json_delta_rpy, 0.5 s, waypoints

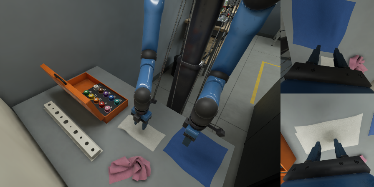R 425 1 61, -1 0 -100, -4 100 0, 44. L 374 244 122, 0 0 -100, 100 0 0, 44. Base. Camera 772 252 701, -58 -44 -69, -63 77 4

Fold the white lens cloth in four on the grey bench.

{"right": {"position": {"x": -0.3, "y": 1.1, "z": -46.8}, "rotation": {"roll": 0.5, "pitch": -0.3, "yaw": -2.5}}, "left": {"position": {"x": 0.0, "y": 0.0, "z": -0.1}}, "base": {"forward": 0.0, "left": -0.2, "turn_left": 0.0}}
